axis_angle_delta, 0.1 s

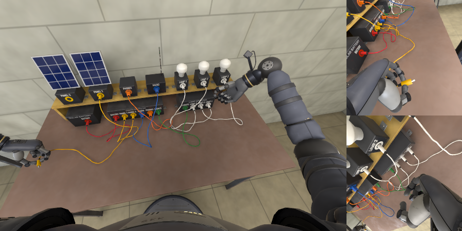R 565 -181 231, -17 95 -26, 28 -20 -94, 7, tips 18 31 106, 18 63 108, 6 44 74, -10 41 66, -21 39 59. L 312 575 70, -42 -15 -90, -57 81 13, 1, tips 18 -35 105, 20 -57 107, 6 -45 63, -10 -43 56, -22 -41 51. Base. Head 0 53. Camera 125 0 656, 61 0 -80, 0 -100 0

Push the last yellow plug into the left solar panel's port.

right position: 0.0 0.0 0.0; gripper: 0.7; thumb: 0.0 0.0 0.0; index: 0.0 0.0 0.1; middle: 0.0 0.0 0.0; ring: 0.0 0.0 0.0; little: 0.1 0.0 0.0
left position: 1.4 -0.4 0.5; rotation: 0.05 0.02 1.00 9.5; gripper: 0.0; thumb: 0.1 -0.6 -0.3; index: 0.1 0.7 -0.4; middle: 0.0 0.0 0.0; ring: 0.0 0.0 0.0; little: 0.0 0.0 0.0
base: 0.0 0.0 0.0
